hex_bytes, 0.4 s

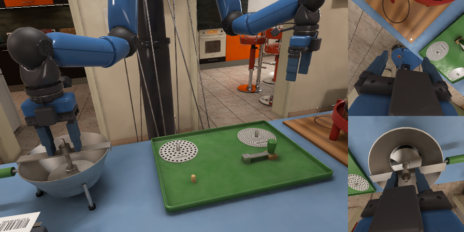R -276 267 430, 0 100 0, -98 0 -20, 48. L 402 212 721, 0 100 0, -73 0 -68, 94. Base. Camera 393, -3 43 90, 100 7 0

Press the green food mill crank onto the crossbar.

8187B35DF7FF7FF8347CD800800800800800800000800800800
